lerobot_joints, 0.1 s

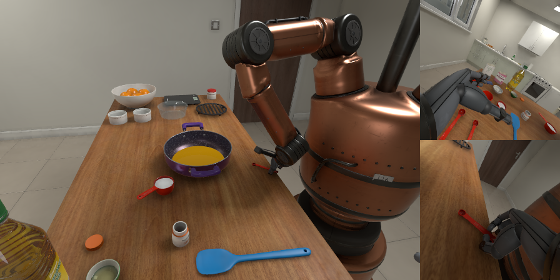R joints 26 76 4 123 99 -51 70, 165 -251 -2, -1 -26 -96, -99 -13 5, 4, tips 15 26 90, 15 48 91, 5 37 57, -8 35 51. L joints 22 68 4 86 93 57 -81, 575 72 210, -5 -98 -18, -100 5 0, 81, tips 13 10 103, 18 -89 104, 3 -89 105, -11 -90 102. Torso joints 211. Camera 853 -66 501, -73 -48 -49, -56 83 2
{"right_j1.pos": 26.0, "right_j2.pos": 76.5, "right_j3.pos": 3.9, "right_j4.pos": 122.9, "right_j5.pos": 99.3, "right_j6.pos": -51.3, "right_j7.pos": 70.2, "right_grip.pos": 5, "right_thumb_x.pos": 14.5, "right_thumb_y.pos": 25.8, "right_thumb_z.pos": 90.2, "right_index_x.pos": 15.4, "right_index_y.pos": 48.1, "right_index_z.pos": 91.4, "right_middle_x.pos": 5.4, "right_middle_y.pos": 36.8, "right_middle_z.pos": 57.3, "right_ring_x.pos": -8.4, "right_ring_y.pos": 34.8, "right_ring_z.pos": 50.9, "left_j1.pos": 22.2, "left_j2.pos": 68.1, "left_j3.pos": 4.4, "left_j4.pos": 86.0, "left_j5.pos": 92.9, "left_j6.pos": 56.8, "left_j7.pos": -80.6, "left_grip.pos": 100, "left_thumb_x.pos": 12.6, "left_thumb_y.pos": 10.3, "left_thumb_z.pos": 103.3, "left_index_x.pos": 17.8, "left_index_y.pos": -89.0, "left_index_z.pos": 104.3, "left_middle_x.pos": 3.3, "left_middle_y.pos": -89.5, "left_middle_z.pos": 105.3, "left_ring_x.pos": -10.6, "left_ring_y.pos": -90.1, "left_ring_z.pos": 102.1, "t1.pos": 210.9}

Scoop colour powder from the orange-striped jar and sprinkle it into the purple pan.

{"right_j1.pos": 26.0, "right_j2.pos": 76.6, "right_j3.pos": 3.8, "right_j4.pos": 122.7, "right_j5.pos": 99.2, "right_j6.pos": -51.3, "right_j7.pos": 70.1, "right_grip.pos": 0, "right_thumb_x.pos": 14.4, "right_thumb_y.pos": 28.6, "right_thumb_z.pos": 89.4, "right_index_x.pos": 16.1, "right_index_y.pos": 45.4, "right_index_z.pos": 90.4, "right_middle_x.pos": 5.3, "right_middle_y.pos": 36.7, "right_middle_z.pos": 57.6, "right_ring_x.pos": -8.4, "right_ring_y.pos": 34.9, "right_ring_z.pos": 50.6, "left_j1.pos": 22.2, "left_j2.pos": 68.1, "left_j3.pos": 4.4, "left_j4.pos": 86.0, "left_j5.pos": 92.9, "left_j6.pos": 56.8, "left_j7.pos": -80.6, "left_grip.pos": 100, "left_thumb_x.pos": 12.6, "left_thumb_y.pos": 10.3, "left_thumb_z.pos": 103.3, "left_index_x.pos": 17.8, "left_index_y.pos": -89.0, "left_index_z.pos": 104.3, "left_middle_x.pos": 3.3, "left_middle_y.pos": -89.5, "left_middle_z.pos": 105.3, "left_ring_x.pos": -10.6, "left_ring_y.pos": -90.1, "left_ring_z.pos": 102.1, "t1.pos": 210.8}
